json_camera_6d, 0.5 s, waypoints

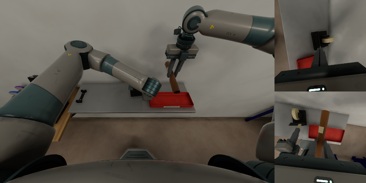R 201 -97 532, 0 61 79, 100 0 0, 27. L 36 -14 653, -10 1 100, -12 -99 0, 2. Base. Head 0 52. Camera 1509, 0 -62 -79
{"right": {"position": [0.201, -0.097, 0.532], "rotation": [-0.006, -0.789, 0.615, 1.000, -0.004, 0.004], "gripper": 0.027}, "left": {"position": [0.036, -0.014, 0.653], "rotation": [-0.988, 0.121, -0.097, -0.122, -0.993, 0.001], "gripper": 0.002}, "base": [0.000, 0.000, 0.000], "head": [0.000, 0.900]}

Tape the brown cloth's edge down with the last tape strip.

{"right": {"position": [0.201, -0.098, 0.531], "rotation": [-0.006, -0.789, 0.614, 1.000, -0.004, 0.005], "gripper": 0.000}, "left": {"position": [0.034, -0.046, 0.639], "rotation": [-0.989, 0.119, -0.091, -0.120, -0.993, -0.001], "gripper": 0.000}, "base": [0.000, 0.000, 0.000], "head": [-0.001, 0.900]}
